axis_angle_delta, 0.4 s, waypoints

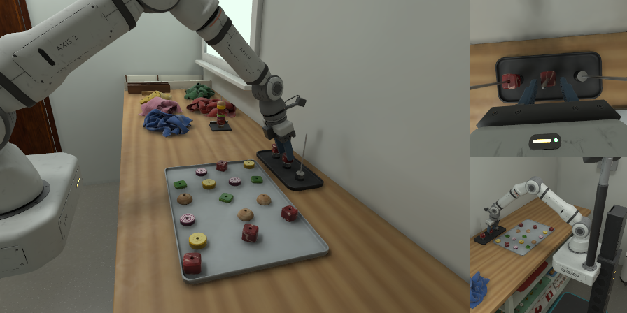R 763 126 60, 38 0 -93, 2 -100 1, 46. Base. Camera 334 -575 412, 31 85 -42, 94 -33 4

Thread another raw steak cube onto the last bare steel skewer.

position: -15.6 3.3 1.1; rotation: 0.00 0.00 -1.00 27.2
